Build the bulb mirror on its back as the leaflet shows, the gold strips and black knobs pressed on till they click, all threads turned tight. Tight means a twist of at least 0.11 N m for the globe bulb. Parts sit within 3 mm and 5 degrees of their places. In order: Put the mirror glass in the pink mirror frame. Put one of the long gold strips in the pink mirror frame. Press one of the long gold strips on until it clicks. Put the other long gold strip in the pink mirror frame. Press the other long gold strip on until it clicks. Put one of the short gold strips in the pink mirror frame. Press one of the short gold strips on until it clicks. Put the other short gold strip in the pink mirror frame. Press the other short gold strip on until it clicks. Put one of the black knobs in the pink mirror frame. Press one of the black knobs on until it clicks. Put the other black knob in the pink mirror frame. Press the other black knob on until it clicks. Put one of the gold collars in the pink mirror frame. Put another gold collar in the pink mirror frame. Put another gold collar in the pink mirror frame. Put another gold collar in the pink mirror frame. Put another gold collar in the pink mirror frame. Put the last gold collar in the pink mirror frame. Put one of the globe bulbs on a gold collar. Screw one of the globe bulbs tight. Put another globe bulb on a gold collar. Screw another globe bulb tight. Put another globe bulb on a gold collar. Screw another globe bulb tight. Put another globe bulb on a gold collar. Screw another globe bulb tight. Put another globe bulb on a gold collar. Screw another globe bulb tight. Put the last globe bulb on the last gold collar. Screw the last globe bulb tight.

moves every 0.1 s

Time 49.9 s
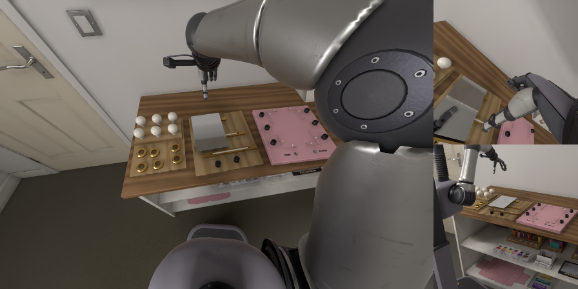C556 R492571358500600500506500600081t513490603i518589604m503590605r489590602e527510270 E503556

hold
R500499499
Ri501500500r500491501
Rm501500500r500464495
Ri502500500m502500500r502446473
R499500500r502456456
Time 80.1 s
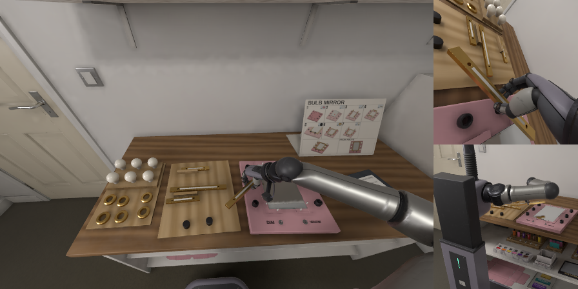C542 R535623329502600499430502572017t512524604i520554605m505554605r491536548e604568262 E497543

R566494516501470499500i499498499
R566495514501470499500t501508498i499497500m500496499
R566496513501470499500t501513496i499494499m500494498
R566497512501471500500t501515495i499493498m500492497r500501499
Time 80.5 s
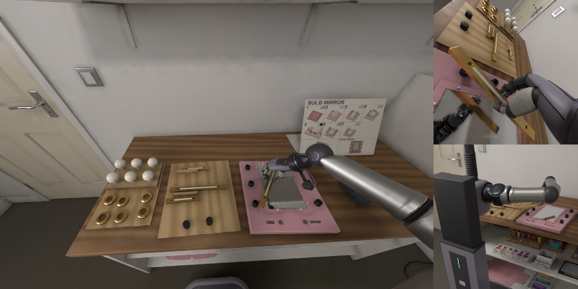C542 R557622334503600500411502546016t512525604i519554605m505553605r491535549e605570257 E497543

R566497511501471500500t501513496m500493497
R566500511501471500500t501510498i499495499m500494498r500501498
R565504510501472499500t501509498i500496499m500495498
R555513509501476499500t501508498e488503528
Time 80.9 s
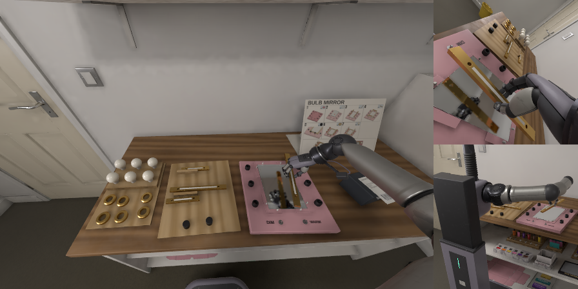C542 R579622337502600501401502515016t512525604i519553605m506553605r491536547e603569263 E497543

R539523506501483499500t500506498i500497499m500496499e489506525
R522527503501490499500t500505499i500498499m499497499r500499501e493510518
R510525501t500504499i500499499m499498499r500499502e495507511
R504518500t500503500i500499500r500499503
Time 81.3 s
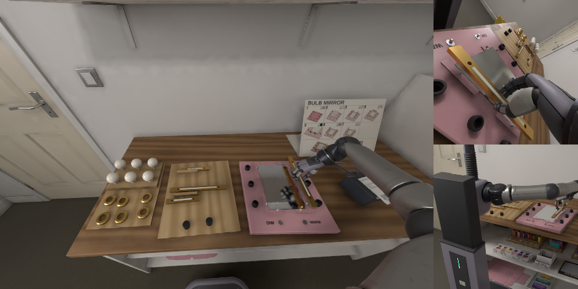C542 R589630339502600502400502500017t512524604i520553605m505553605r491536548e600571269 E497543

R501512500500499499500t500504499r500499503
R499506500t501508498i499497500m500496499
Rt501507498r500500499
Rt500505499i499498499m500497499r500500499
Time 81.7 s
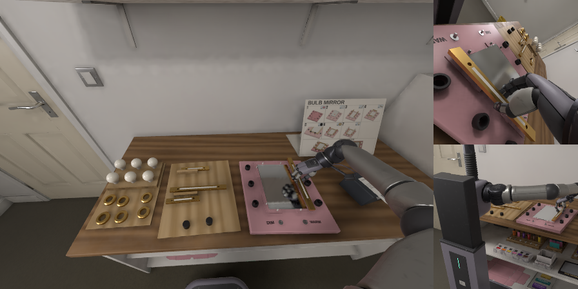C542 R589633339502600502400502499016t513525604i520554606m505553606r491535550e600572271 E497543

Rt500503499i500498499
Ri500499499m500498499r500500501
Rt500502500i500499500r500500502
Rt500506499i500498500m500497499
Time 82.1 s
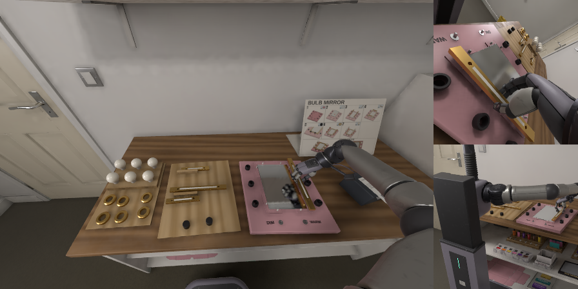C542 R589633339503600502400503499017t512524604i520554605m505553605r491535550e600572271 E497543

Rt501510497i500496499m500495498r500500501
Rr500501498
R499498498t500507498m500496499
Rt500505499i499497499m500497499
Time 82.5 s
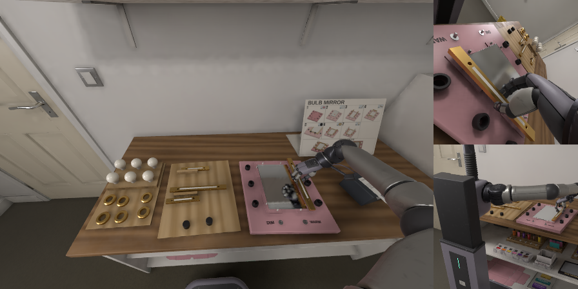C542 R589633339503600502400503499016t513525604i520553605m506553605r491536550e600572271 E497543

Rt500508498i499496499m500496498r500500499
Rr500500498
R499499500t501508498i500497499
Rt501509498m499496499
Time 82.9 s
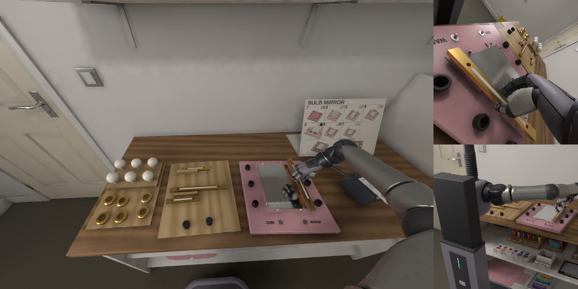C542 R589633339503600502400503499016t512524604i520553605m506553605r491536548e600572270 E497543

Rt501510498i499496499m499495499
R499501500498500502500t501510497
R499503500496500503500t501509498
R499505500496500503500t501507498i500497499m500496498
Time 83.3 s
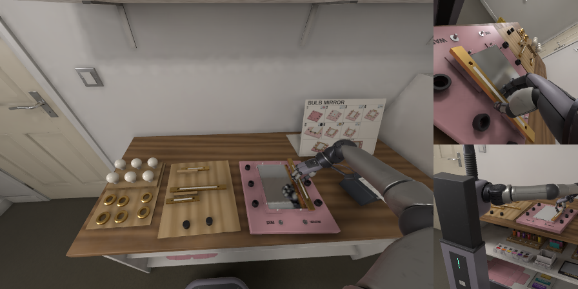C542 R589633339501600501400501499016t513525604i519554605m505553606r491536547e599572272 E497543

R499505500t500505499m500497499
R499505499t500503499i500498500r500500502
R499505499m500498499r500499503
Rt500502500i500499500r500499503
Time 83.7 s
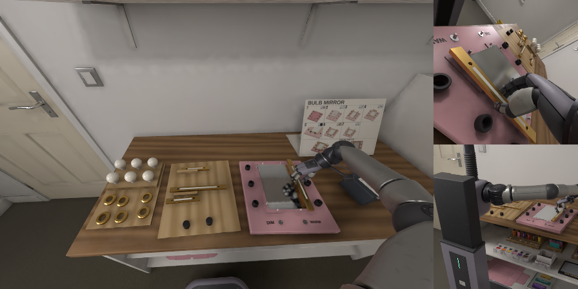C542 R589635339499600499400499499017t513524604i520554605m505553605r491535549e598573273 E497543

Rm500499500r500499503
Rt500506499i500498499m500498500
Rr500501500
R499501499t500504499i500499500r500500499
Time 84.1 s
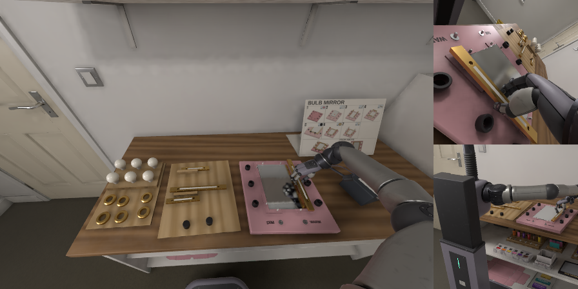C542 R589636339499600499400499499017t513524605i520554605m505553606r491535551e598573273 E497543

Rt500503499m500498499
R499500499500499500500t500502499m500499499r500499501
R500498499500498500500i500499500
R500496499500497501500t500504500m500499500r500500502
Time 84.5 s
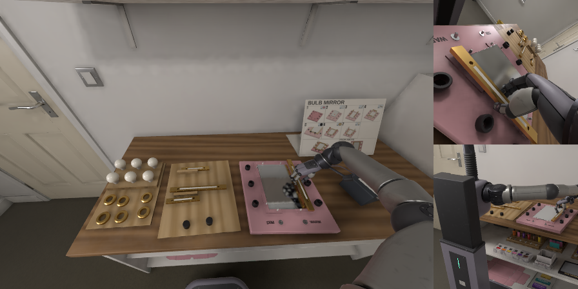C542 R589636339499600499400499498017t512524604i520554605m505553605r492534552e598573273 E497543

R499495499t501507498i499497499m500497499r500500501
Rt501512497i499495498m500494498r500501499
Rt501509497m500495498r500500498
R499498500500499500500t501507499i500497499m500496499
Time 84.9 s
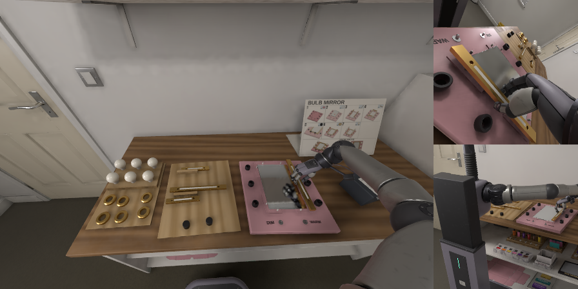C542 R589635339498600499400498496016t513525604i519553605m506553605r491535551e598573274 E497543

Rr500500498
Rt501509498i500496499m499495498r500500498
Rt500508498i499497499m499496498
R500499499501500500500t500505499i500498500m500497499r500501499
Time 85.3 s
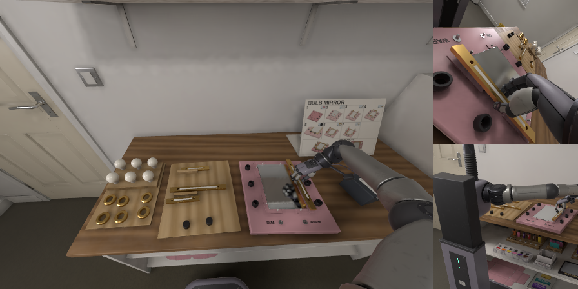C542 R589635339498600499400498495016t513525605i520554605m505553605r492534549e598573274 E497543

R500499498503501499500t500504499m500498500r500501500
R500500498505501499500t500503499i500499500r500500501
R499501498t500502499m500498499r500499502
R499503498r500499503
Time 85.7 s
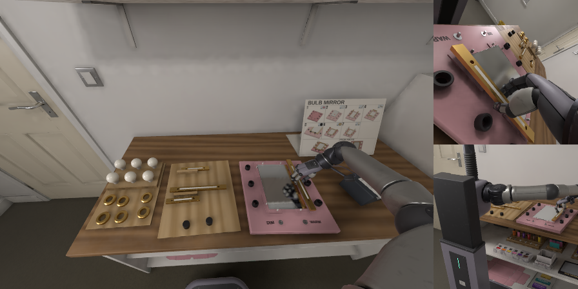C542 R589635339499600502400499496017t513524604i520554605m505553606r492535550e599573272 E497543

R499504499
R499505499501500500500t500502500m500499500r500500502
Rt500506499i500498499m500498499
Rt501508498i500497499m500496499r500500499
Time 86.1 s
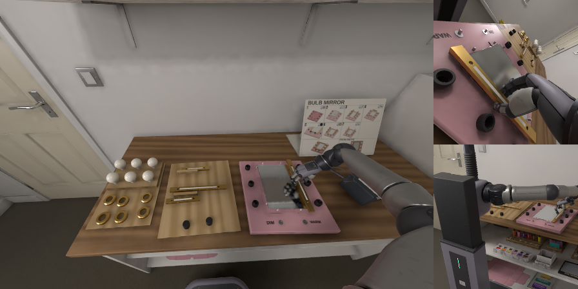C542 R589637338499600503400499496017t513524605i520554605m506553606r492534552e599573271 E497543

R499500500t500507499m500497499r500500498
Rt500505499i500498500
Rt500504499
Rt500503499i499499500m500498499
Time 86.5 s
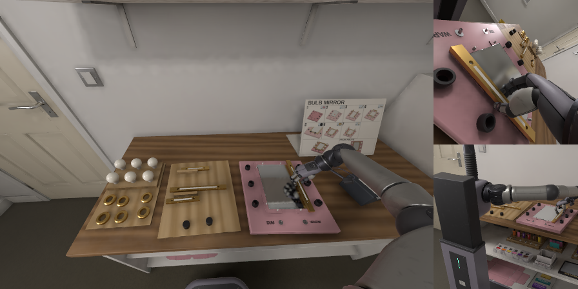C542 R589637338499600504400499496017t513524605i520554605m506553606r492534550e599573271 E497543

Rt500502500i500499500m500499500
R499501499t500501500i500500499m500500501
Rt500499500i500502500m500502500
Rt500497500i500503500m500503500
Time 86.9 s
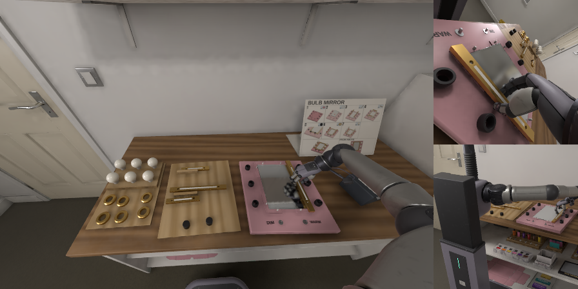C542 R589637338499600504400499496019t513523605i520555605m506554606r492534550e599573272 E497543

R499497499t500496500i500504500m500504499
R499491499
R494487500499500499500t500494500i500506500m500507500r500500501
R486487500498500499500t500496500m500506500r500500503
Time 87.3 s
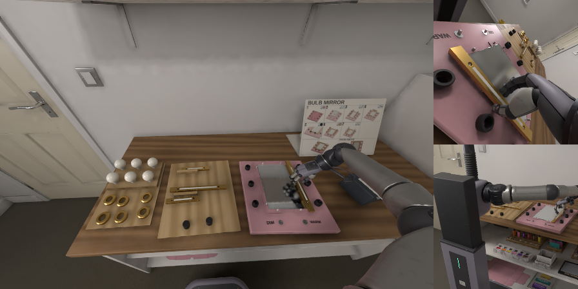C542 R589635338499600504400499496027t512519605i520559605m506559605r492534551e600573271 E497543

R482491499497500499500r500500504
R484498499
R489505499498500499500r500500502
R494510500m499500500
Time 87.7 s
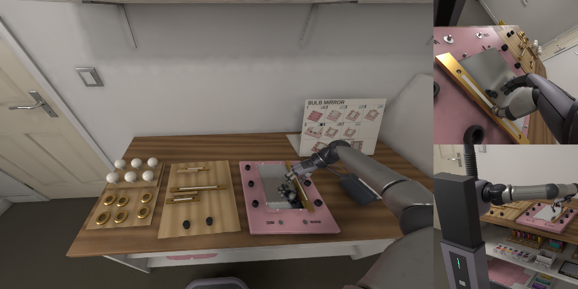C542 R584634338500600501400500496034t512516605i520563605m506563605r492534554e600572271 E497543

R496512500
R498516499
R499518499r500500501
R501519499t500505500
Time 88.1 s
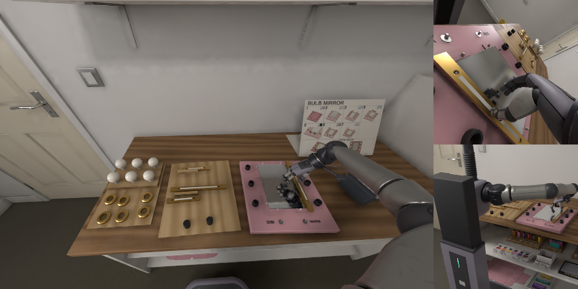C542 R584635340502600501400502497039t512512605i520563605m505563605r492534555e600572273 E497543

R501520499
Rt500507500
Rt500508500
R502519499t500509500
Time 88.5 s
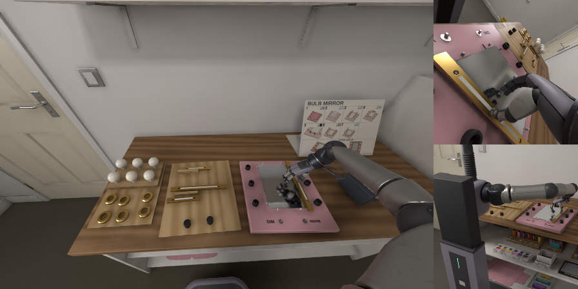C542 R584635340503600502400504497039t512512604i520563605m505563605r492534556e600572274 E497543

R502516499t500510500
R502510499t500511500
R502503499
R501496499t500511499
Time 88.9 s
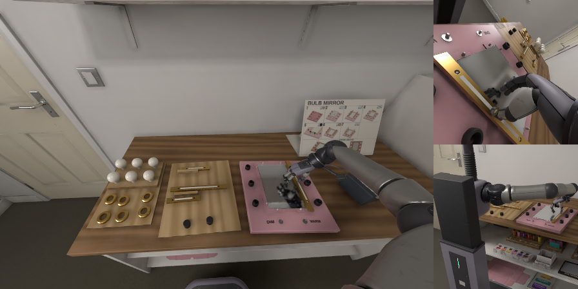C542 R584635339503600501400503496036t512514605i520563605m505563605r492534556e600571273 E497543

R500493499
R498493499t501509499
R498493499500500502500t501500500
Rt500494501
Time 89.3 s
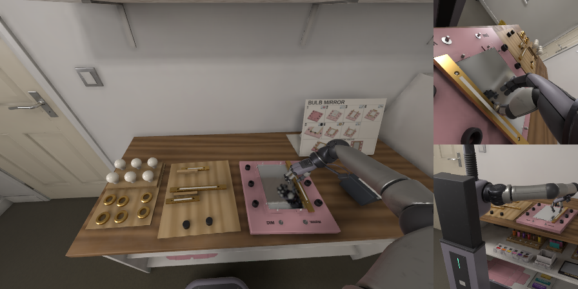C542 R584633338501600500400501496027t513523604i520563605m505563605r492534556e599571271 E497543

hold
hold
R495486500500502500500t500497500
R489475499500505500500t500500499i500499500m500498500
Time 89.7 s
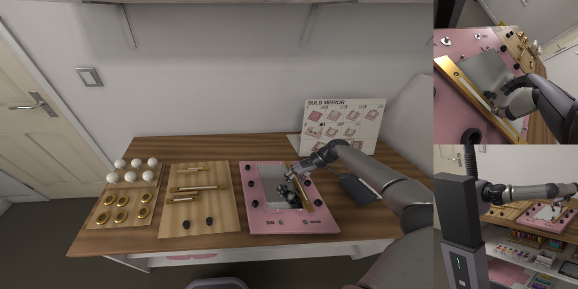C542 R583632338500600500400500497033t513517605i520563605m505563605r492534556e599571271 E497543

R470473499500513500500t500501500
R451480498500521500500t500501500e511499477
R436489497500527500500i500499500
R430494497501530500500
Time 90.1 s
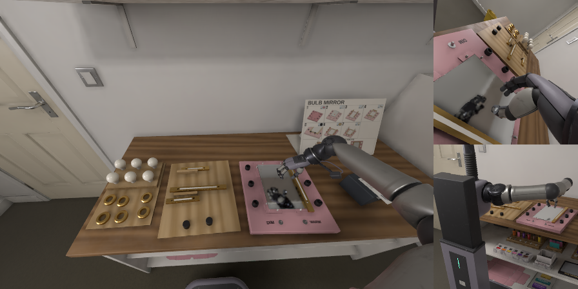C542 R571626338501600500401501516031t513518604i520562605m505561605r492534556e602570265 E497543

R427497497501531501500
R426499497500532501500
R425500497500532501500
R425500497500533501500
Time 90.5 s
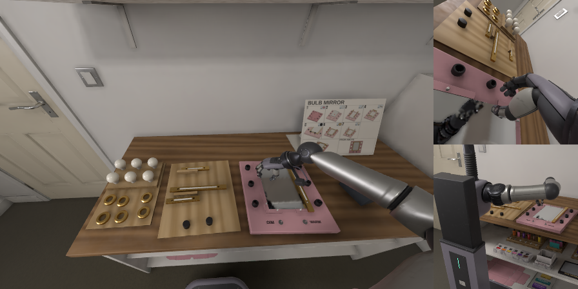C542 R548625338502600500413502549031t513518604i520561605m505561605r492534556e602568265 E497543

R425501497501533501500e483483529
R425501496501532502500e475480537
R425502496501532502500e466480545
R426503497501532502500e456482551
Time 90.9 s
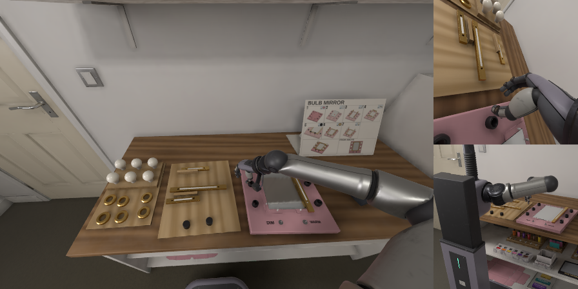C542 R524626337502600499436502577031t513518604i520561605m505561605r492534556e595561276 E497543

R425503498501533502500e446487555
R425504498501533502500e436493555
R426504499501533502500e426497552
R429506498501532501500e422501545
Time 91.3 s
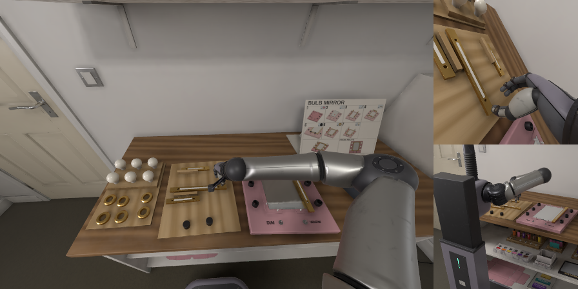C542 R500628336501600499467502594031t513518604i520561605m505561605r492534556e576558294 E497543

R439512497501527501500e428507535
R452519497501521501500e441513525
R471522498
R486520498
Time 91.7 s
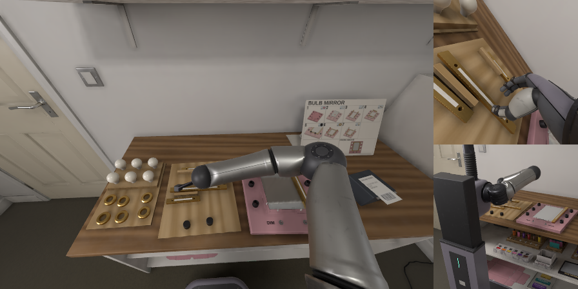C542 R484633336500600499492501600031t513518604i520561605m505561605r492534556e556561303 E497543

R495515499
R499510499
hold
hold
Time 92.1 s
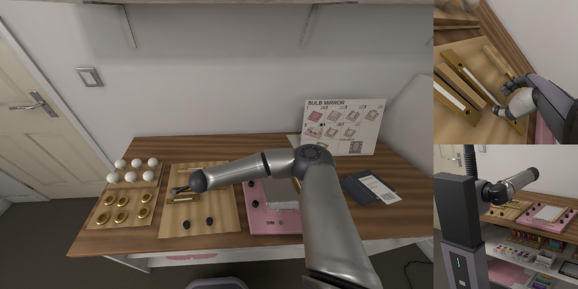C542 R482637336500600500494500600031t513518604i520561605m505561605r492534556e554563304 E497543

hold
hold
R499506500
R499512500
R499515500501501500500
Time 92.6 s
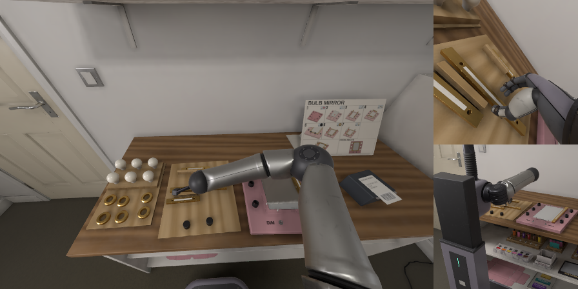C542 R482639336500600500494500600031t513518604i520561605m505561605r492534556e553564305 E497543

R500514500t500504500i500496500m500495500
R500510499i500495500
R500506500t500504500i500495500m500495500
Rt500504500i500496500m500496500
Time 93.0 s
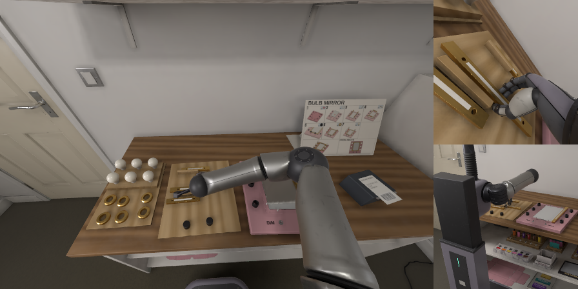C542 R482643336500600500495500600023t513521604i520557605m505557605r492534556e552566305 E497543

Rt500504499m500497499
Rt502520494i499490497m500490496r500500498
Rt504533485i498483494m500483492
R500496499i498483493r500500497
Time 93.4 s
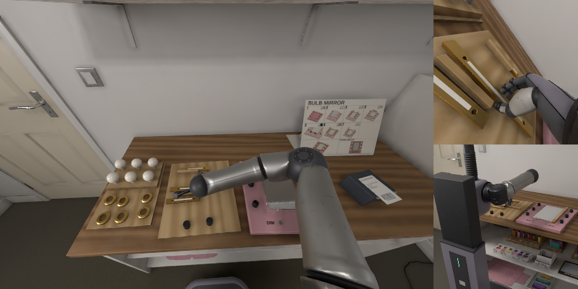C542 R483643336500600500495500600014t513526604i520553605m506553605r492534554e552566305 E497543

R500492499t503528487i497484494
R499487499t502524490i497488496m497487495r500500498
R499484499t502518493i497491497m497490496r500500498
R499485499t501512496i499494498m498493497r500500498
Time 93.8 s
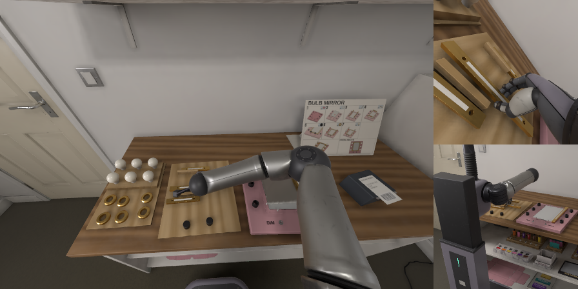C542 R482640336500600500495500600014t513526604i520553605m505553605r492534552e553564305 E497543

R500488499t501508498i499495499m500495499r500500498
Rt500506499i500497499m500497499r500500498
Rt500504499i500498499r500501498
Rt500504499m500498499
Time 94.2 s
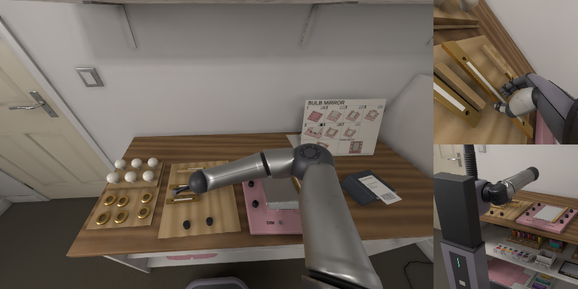C542 R483637336500600500495500600016t513524604i520553605m505553605r492534549e553563304 E497543

Rt500503499i500499500m500499499r500501500
Rt500505499i500498500m500498499r500500501
Rt501509498i499496499m500496499
R502493500500498499500t501514496i499493498m500493498r500500499
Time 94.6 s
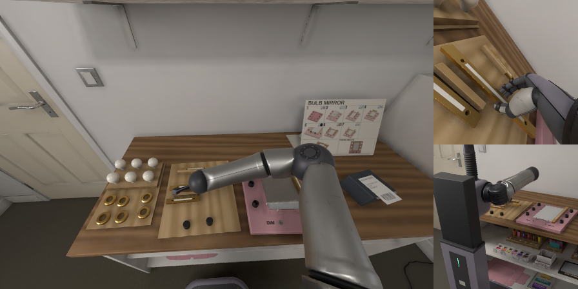C542 R483637336500600500495500600017t513524604i520554605m505554605r492535550e553563304 E497543

R507481500500495499500t501512496i499494498e515492495
R519473501500486500500t501511497m499494498r500501498
R536472502499476500500t500508498i500496499m499495498
R551476504499467500500t500507498m500496498
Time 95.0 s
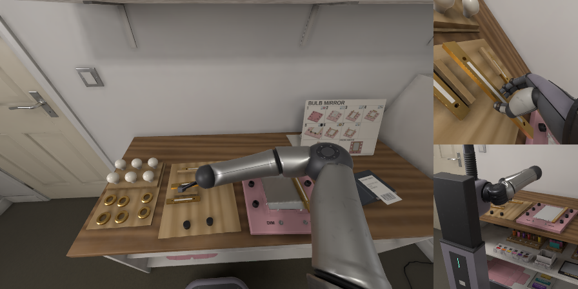C542 R488631336500600500482500598016t513525604i520553605m505553605r492536548e562559301 E497543

R559479504499461499500m500497499
R561482504499459500500t500506498i499497499e566496454
R559484504500460500500t500506499r500500501e556502455
R557486505500461500500t500507499e547511459
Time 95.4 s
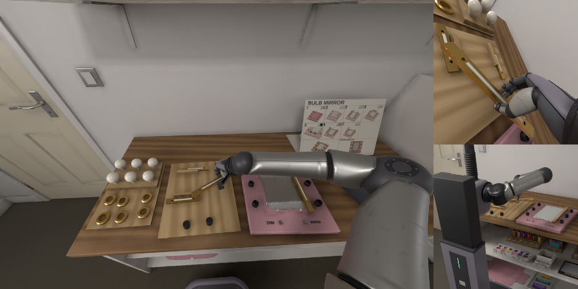C542 R507625338502600498442503581016t513524604i520553605m505553605r492536548e584557287 E497543

R556488505501461500500t501510497i500495499m500495498
R556491505501461500500t501511497r500500499
R558495505500459500500t501508498i500496499m500496499
R559497505500458500500t500505499i499497499m500497499
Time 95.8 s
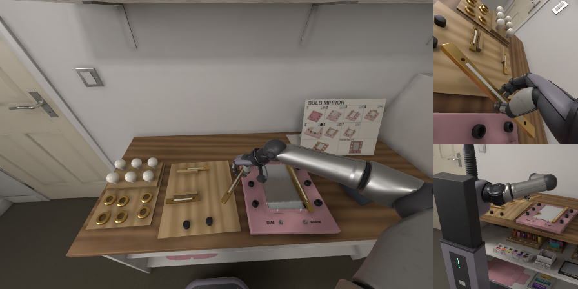C542 R526622340503600499414503550016t513525604i520553605m505553605r492536548e595563277 E497543

R560501504500457500500t500504499i499498499r500499501
R556506503500460501500t500503499m500498499r500499502
R543517502500468501500i500499500r500499503
R528525501501478500500t500504499r500499503
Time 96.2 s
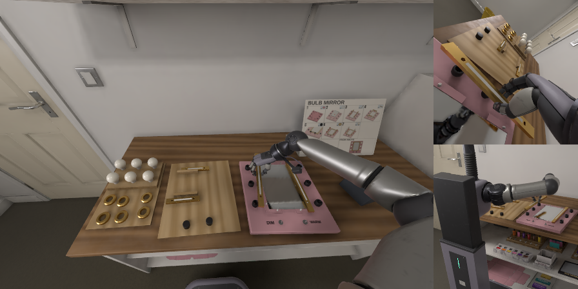C542 R545624341502600499400502509017t513523604i520553605m505553605r492535549e596567276 E497543

R514527500t501509498i500497499m500496499r500500501
R506522500t501512497i499494498m499495498r500501499
R501515500
R500509500t500510497i499496499r500501498
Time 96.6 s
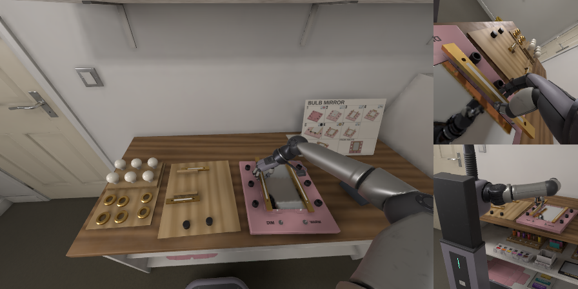C542 R549632341503600500400503499016t513525604i520553605m505553605r492535550e595570277 E497543

Rt500509498r500501498
Rt500508498m500496499
R499500499
Ri500496499r500500499
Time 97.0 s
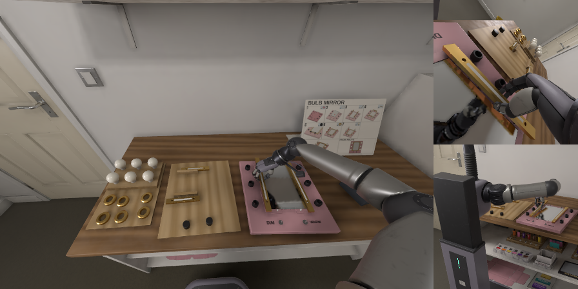C542 R549633341503600501400503499016t513525604i520553605m505553605r492536548e595570278 E497543

Rt500506499i500497500m500497499
Rt500504499i500498500m500498499r500499501
R499500500497499501500t500503499r500499502
R500502500494498504500i500499499r500499503
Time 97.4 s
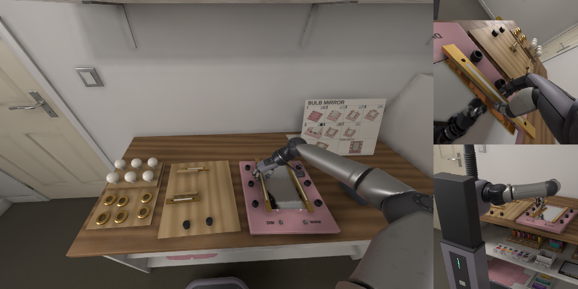C542 R549633341503600500400503498017t513524604i520554606m505553605r492536548e595570278 E497543

R500504500493498504500t500503499m500499499r500499503
R499505500495499503500t500502500m500499500r500499503
R499505500t500507498i500497499m500497499
R499505499t501512497i499495499m500495498r500500499
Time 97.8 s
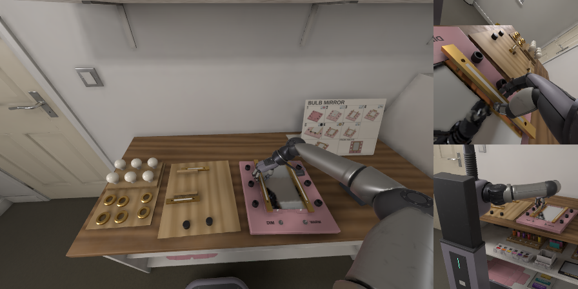C542 R549635341499600494400499497017t513524604i520554605m505553605r492534552e593571280 E497543

R499504499t501517495i499492498m500492497
Rt501515495r500500498
Rt501513496i499493498r500500498
Rt501511497i499495498m500495498
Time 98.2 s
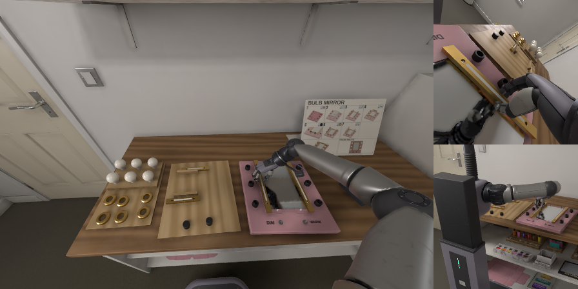C542 R549636341499600493400499497015t513525604i520553605m505553605r492535550e593572280 E497543

Rt500508498i499496499m500496499r500501498
Rt500506498i499497499m500497499
Rt500504499i500498499m500498499
R499501499t500501500i500499500m500499500r500500501
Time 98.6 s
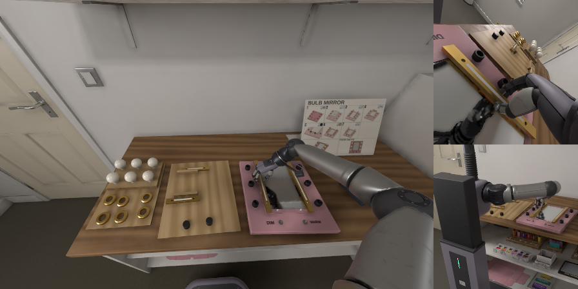C542 R549636341499600493400499497016t513524604i520553605m505553605r492535548e593572280 E497543

Rt500499500i500501500m500501500r500499501
Rt500498500i500502500m500502500
R499499500t500501500i500501500m500501500
R499493500t500499500i500502500m500501500e501501499
